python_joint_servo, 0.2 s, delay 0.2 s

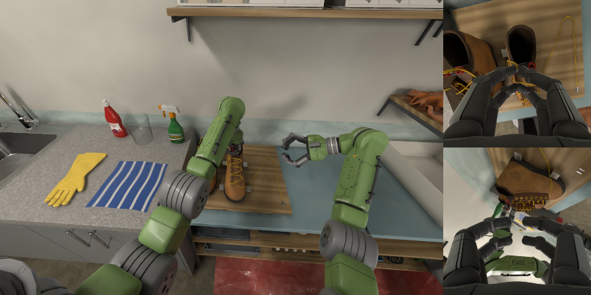R joints 25 17 52 53 121 -141 -139, 604 -200 275, 29 81 -50, -83 -4 -56, 16, tips 18 -16 131, 18 16 131, -18 15 131, -18 -16 131. L joints -20 39 54 18 37 -117 136, 684 -4 205, 27 -6 -96, -23 -97 -1, 0, tips 19 7 145, 18 -7 145, -18 -4 147, -18 6 147. Torso joints 669. Base. Camera 115 13 724, 74 4 -67, 6 -100 0
right.servo_j([0.443, 0.296, 0.908, 0.923, 2.115, -2.460, -2.426])
right.gripper.move(0.016)
right.move_thumb(0.018, -0.016, 0.131)
right.move_index(0.018, 0.016, 0.131)
right.move_middle(-0.018, 0.015, 0.131)
right.move_ring(-0.018, -0.016, 0.131)
left.servo_j([-0.346, 0.686, 0.939, 0.314, 0.647, -2.050, 2.365])
left.gripper.move(0.000)
left.move_thumb(0.019, 0.007, 0.145)
left.move_index(0.018, -0.007, 0.145)
left.move_middle(-0.018, -0.004, 0.147)
left.move_ring(-0.018, 0.006, 0.147)
torso.move(0.669)
base.move(0.000, 0.000, 0.000)

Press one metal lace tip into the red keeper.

right.servo_j([0.441, 0.302, 0.903, 0.919, 2.111, -2.457, -2.428])
right.move_thumb(0.018, -0.017, 0.131)
right.move_index(0.018, 0.015, 0.131)
left.servo_j([-0.344, 0.687, 0.917, 0.311, 0.640, -2.036, 2.355])
left.move_thumb(0.018, -0.014, 0.133)
left.move_index(0.018, 0.024, 0.125)
left.move_middle(-0.018, 0.032, 0.121)
left.move_ring(-0.018, -0.030, 0.122)
